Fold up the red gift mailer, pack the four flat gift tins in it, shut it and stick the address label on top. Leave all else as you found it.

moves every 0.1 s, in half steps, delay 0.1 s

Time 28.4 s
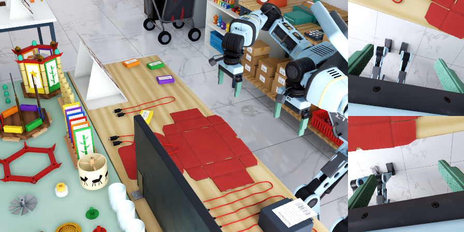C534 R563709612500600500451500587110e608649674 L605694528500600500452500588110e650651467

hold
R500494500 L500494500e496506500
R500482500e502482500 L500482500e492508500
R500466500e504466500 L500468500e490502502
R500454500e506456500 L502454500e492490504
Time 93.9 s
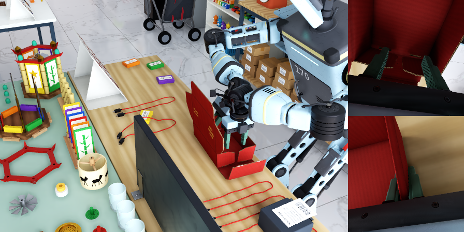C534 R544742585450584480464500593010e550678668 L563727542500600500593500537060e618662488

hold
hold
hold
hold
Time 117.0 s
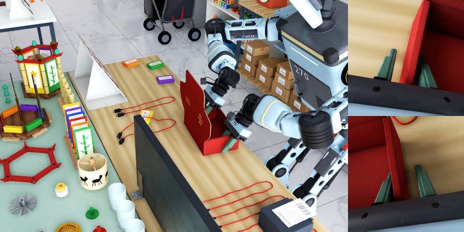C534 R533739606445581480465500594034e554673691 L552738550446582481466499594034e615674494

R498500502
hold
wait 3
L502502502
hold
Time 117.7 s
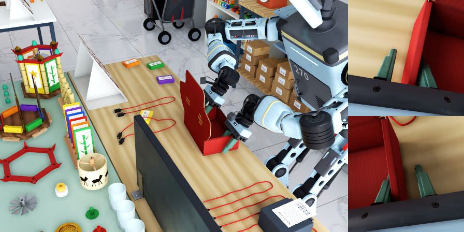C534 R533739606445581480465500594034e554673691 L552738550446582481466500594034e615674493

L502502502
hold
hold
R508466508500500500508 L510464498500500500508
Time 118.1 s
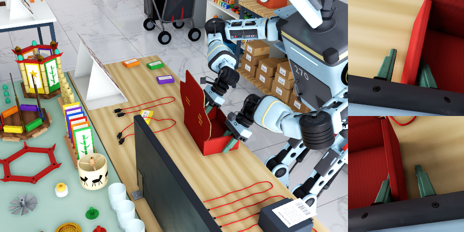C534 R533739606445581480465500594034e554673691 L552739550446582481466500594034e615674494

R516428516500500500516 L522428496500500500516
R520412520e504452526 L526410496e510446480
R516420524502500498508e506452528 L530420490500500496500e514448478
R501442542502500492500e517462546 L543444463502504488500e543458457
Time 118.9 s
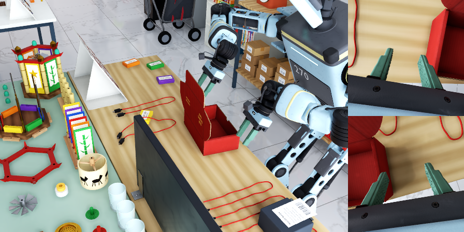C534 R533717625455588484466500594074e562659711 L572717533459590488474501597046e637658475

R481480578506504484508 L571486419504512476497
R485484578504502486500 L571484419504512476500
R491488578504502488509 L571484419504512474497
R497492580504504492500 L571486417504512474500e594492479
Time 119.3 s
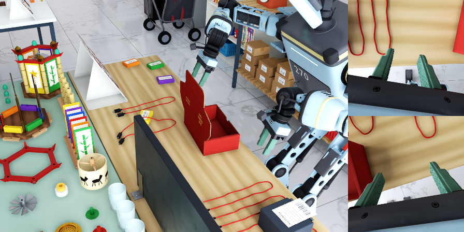C534 R530713643464593488468501595091e572658724 L588714515475597495484501599040e659656466

R503500580502504494509 L571486417504512476500e590494487
R509504580 L573484417504512476500e582496493
R511506574502502500500 L567486425504512476500e568498497
R507504546 L543492453502508484500
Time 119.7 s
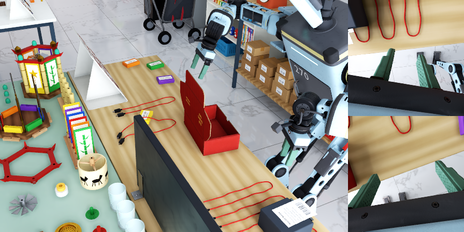C534 R532713660466594489470500596100e585659735 L603710498492600500493499600040e677656464

hold
R498502500
hold
hold
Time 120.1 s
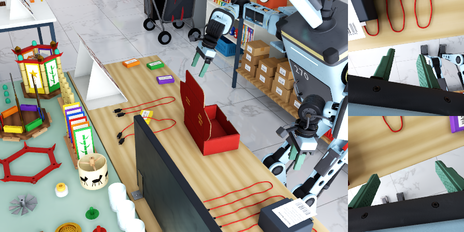C534 R532713662466594490471500596100e586659736 L604710496495600500494499600040e679656464

hold
B500499500
B502494500
L500500500 B504488500
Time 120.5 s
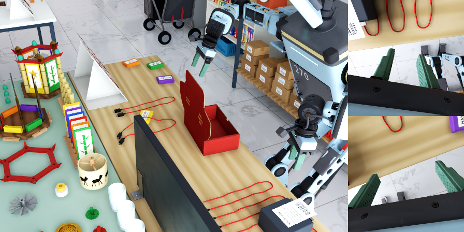C534 R531713662466593490471499596100e586659736 L604710496494600500494499600040e678656465

B507482500
B509477500
B510472500
B511469500
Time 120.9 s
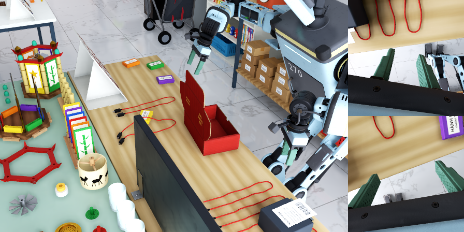C534 R524713670466594490471499596100e579659744 L597710504495600500494499600040e671656473

B512466500
B513465500
B513465500
B513466500
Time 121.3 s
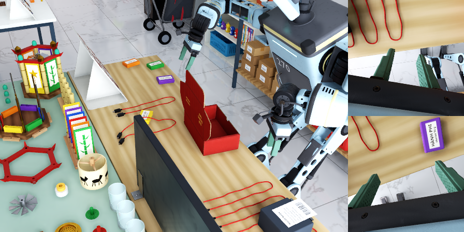C534 R514713682466594490471500596100e568659756 L587710516495600500494500600040e661656485

B512468501
B510471501
B508476500
B507481499
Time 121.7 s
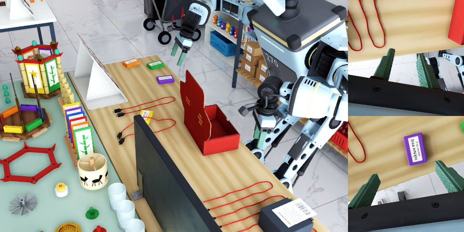C534 R505713692466594490471500596100e559659766 L578710527495600500494500600040e652656495

B505487500
B503493500
hold
hold
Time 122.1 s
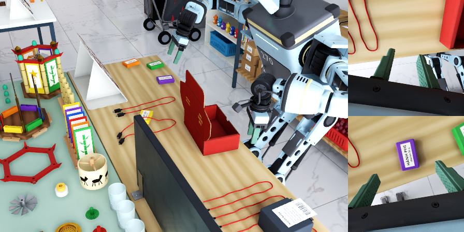C534 R502713695466594490471500596100e557659769 L575710530495600500494500600040e649656498

R502524500 L500500500
R500548502500500498500
R498560502 L496500502
R498554502 L496500502
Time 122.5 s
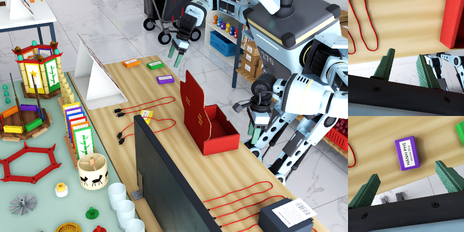C534 R502721695467594490471500596100e556660769 L575710529495600500494500600040e649656498

R500532500
R500510500500502500500
hold
hold
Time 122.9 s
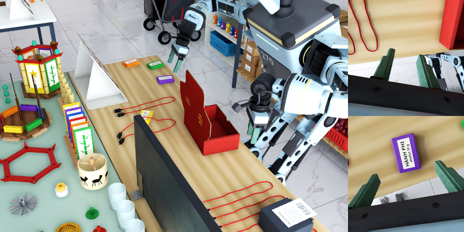C534 R502726695467594490471500596100e556661768 L575710530495600500494500600040e649655498

hold
hold
R500498500 L498498500
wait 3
R478524496500498500489
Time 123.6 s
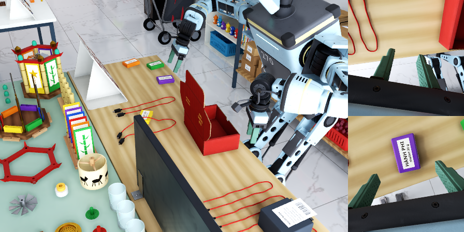C534 R502726695467594490471500596100e556661768 L574710530495600500494500600040e648655498

R458548491500498500480
R456558491
R466556493500500500494
R478550496
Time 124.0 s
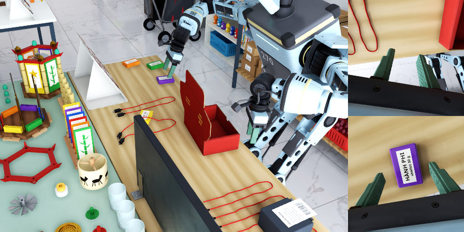C534 R494737694467594490471500596074e549664764 L574710530495600500494500600040e648655498

R490542496
R496526498
hold
hold
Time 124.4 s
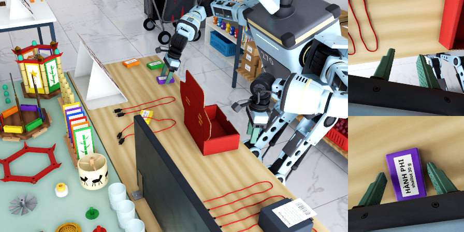C534 R492743693467594490471500596074e547666762 L574710530495600500494500600040e648655498

R500500502500500500469
hold
R500500500
hold
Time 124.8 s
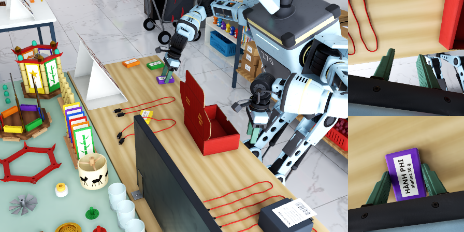C534 R492743693467594490471500596054e548666762 L574710530495600500494500600040e648655498

hold
hold
R500454500e506478508 L500500494
R500410500 L498500490500502500500
R504392496 L500500492
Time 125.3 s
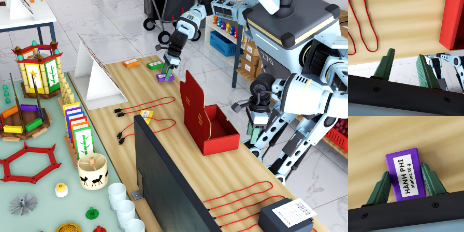C534 R492733693467594490471500596054e549662763 L574710529495600500495500600040e649656498

R508400490 L500500496
R522416468
R541442443
R553470423
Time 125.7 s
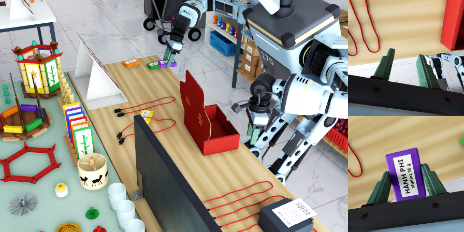C534 R497715687467594490471500596054e548659762 L574710528495600500495500600040e649656498

R559490417
R561500415e449492447
R561502415e445490433
R561500415e443494423
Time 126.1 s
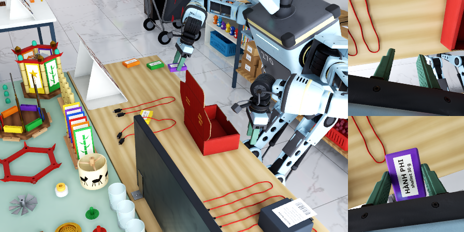C534 R511714668467594490471500596054e536657751 L574709528495600500495500600040e649655498

R563500413500498500500e443498415
R561500413e447498407
R559500413e452496399
R557502411e458498389
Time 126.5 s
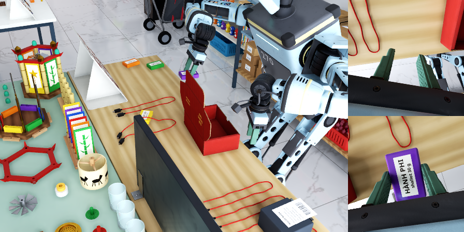C534 R524714649467594490470499595054e525657730 L574709528494600500495500600040e649655498

R551502409e466500383
R542498403e476500380
R536500403e484502386
R534498399e494502384
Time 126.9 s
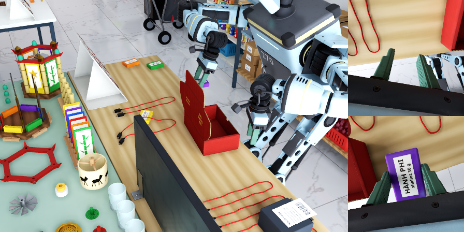C534 R534714629467594490470499595054e519657704 L574710528495600500495500600040e649655498

R530498400e504502388
R530500398e512502390
R528500398e518502396
R528498398e526502398
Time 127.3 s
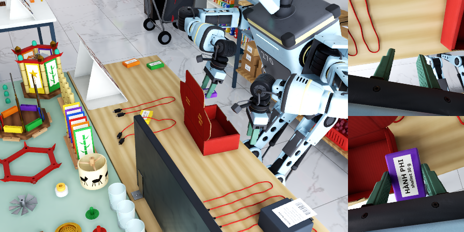C534 R540714607468594491470499595054e521657679 L574710528495600500495500600040e649656498

R528498400e532502404
R530500400e537502409
R528500400e543502411
R528500398498498500500e549504413
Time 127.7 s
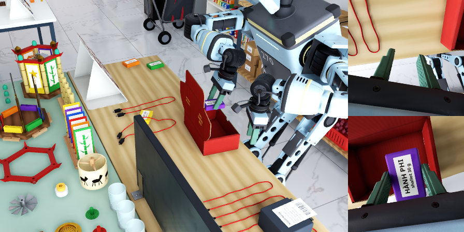C534 R547714585467594491470499595054e529658659 L574710528495600500495500600040e649655498

R524506402e551508421
R505532422e543520441
R485558448e529532464
R482544474
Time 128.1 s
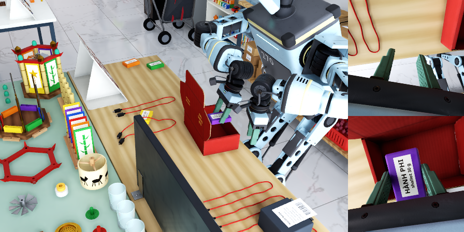C534 R549721568468594490470499595054e539662645 L574709528494600500495500600040e649655498

R490518494
hold
hold
R500532500
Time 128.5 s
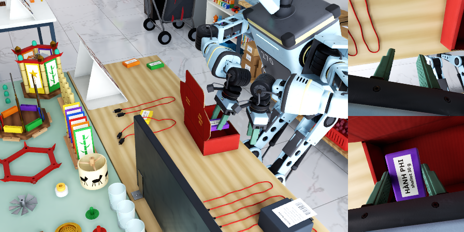C534 R547723567467594489469500595054e539663645 L574710528495600500495500600040e649655498

R498564500
R500574500
R498564500
R500552500
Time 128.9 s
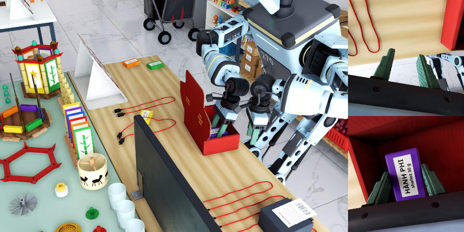C534 R547737567468594490469500595054e540671644 L574710528495600500495500600040e649656498

R500538502500500500512e504514500
R500520502
hold
hold
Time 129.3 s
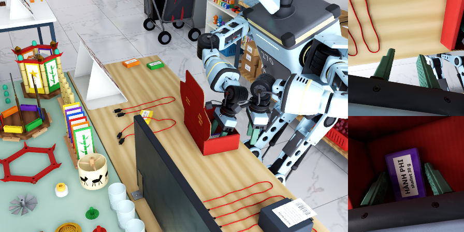C534 R547742567468594490469500595066e541673644 L574710528495600500495500600040e649655498

R500500500
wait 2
R506468500
R510434502
R512418504
R512422506e492456502
